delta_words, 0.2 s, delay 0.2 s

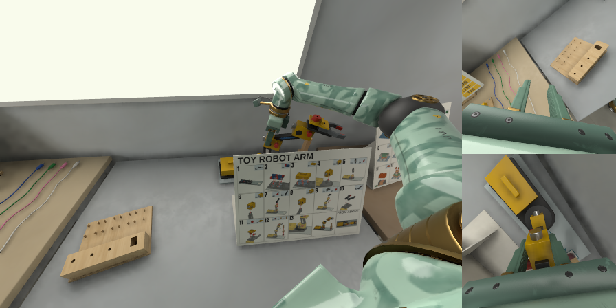R 155 377 508, -10 99 4, 33 0 94, 37. L -566 275 62, 7 71 70, 70 46 -54, 33. Base. Head -29 42. Camera 561, 0 67 74, 100 0 0

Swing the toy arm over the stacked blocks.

R away 2 ccw 6 close 10 L right 0 B500500500 E501500
